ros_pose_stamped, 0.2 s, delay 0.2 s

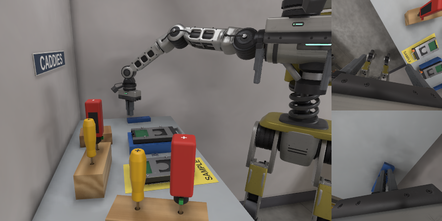R 117 -742 51, 0 0 -100, -1 -100 0, 7. L 401 -52 316, 0 0 -100, 0 -100 0, 110. Base. Camera 914 -29 376, -81 -51 -28, -54 84 2
right_pose: {position: {x: 0.1167, y: -0.7421, z: 0.0508}, orientation: {x: 1.000, y: -0.003, z: -0.001, w: 0.001}}
right_gripper: {position: 0.0075}
left_pose: {position: {x: 0.4006, y: -0.0525, z: 0.3159}, orientation: {x: 1.000, y: 0.001, z: 0.001, w: 0.000}}
left_gripper: {position: 0.1100}
base: {forward: 0.0000, left: 0.0000, turn_left: 0.000}

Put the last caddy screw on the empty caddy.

right_pose: {position: {x: 0.1449, y: -0.6861, z: 0.0983}, orientation: {x: 1.000, y: -0.003, z: -0.001, w: -0.001}}
right_gripper: {position: 0.0000}
left_pose: {position: {x: 0.4003, y: -0.0519, z: 0.3161}, orientation: {x: 1.000, y: 0.001, z: 0.001, w: 0.000}}
base: {forward: -0.0001, left: 0.0001, turn_left: 0.000}
